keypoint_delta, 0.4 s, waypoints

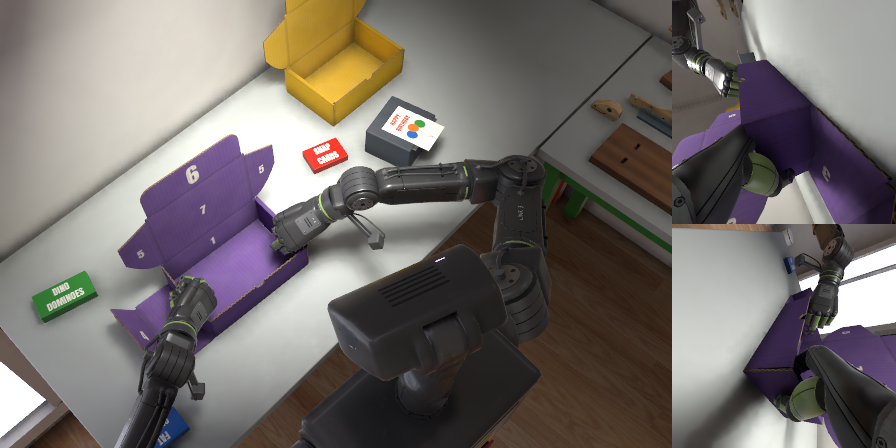R -99 1198 695, -37 85 37, -75 -4 -66, 3, tips 13 35 124, 23 53 123, 8 53 123, -10 44 56, -22 41 52. L -297 1189 574, -58 50 65, -76 -5 -65, 3, tips 15 -36 124, 24 -55 125, 6 -54 125, -10 -43 56, -22 -41 51. Base. Camera 1234, 0 85 52, 100 0 0

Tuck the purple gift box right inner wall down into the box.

R502510503499503493505503499t507540479i497487494m497486492r500499500l500501500 L505459473480502481527505519t500516500i500482500m500481500r500502508l501502506 B500500500
